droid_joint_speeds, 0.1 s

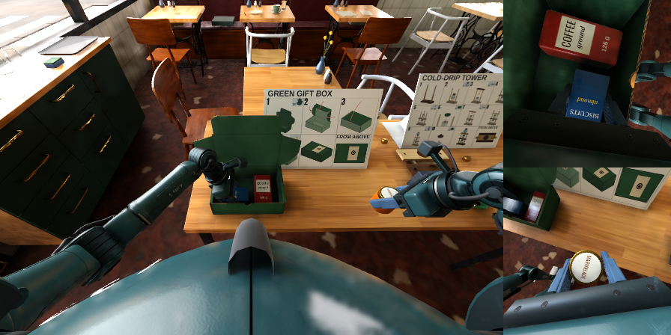R joints -17 47 20 133 -120 86 -8, 359 -326 201, 42 24 -88, 50 -86 1, 51. L joints 32 16 -44 79 -128 79 -54, 467 47 32, -1 -41 -91, -100 0 1, 53. Torso joints 474. Base. Head 0 50. Camera 106 0 618, 64 0 -77, 0 -100 0

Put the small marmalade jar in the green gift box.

[0.00, 0.00, 0.00, 0.00, 0.00, 0.00, 0.00, 0.63, -0.02, 0.01, -0.01, 0.02, -0.01, -0.02, 0.00, 0.38, 0.000, 0.000, 0.000, 0.00, 0.00, 0.00]
